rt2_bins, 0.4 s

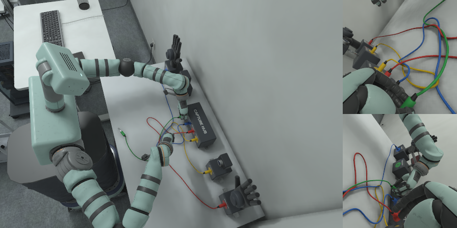R 496 -221 942, 30 -1 -95, 46 88 14, 23, tips 13 22 104, 18 57 105, 3 57 105. L 631 -52 845, 7 0 -100, 4 100 0, 10, tips 15 -27 104, 18 -50 105, 4 -49 106. Base. Camera 305 -552 1872, 23 45 -86, 94 -33 8

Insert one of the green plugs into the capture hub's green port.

0 128 128 128 128 128 128 184 128 128 128 128 128 128 128 128 128 123 127 128 120 109 167 203 128 132 128 129 124 128 128 123 128 128 128 128
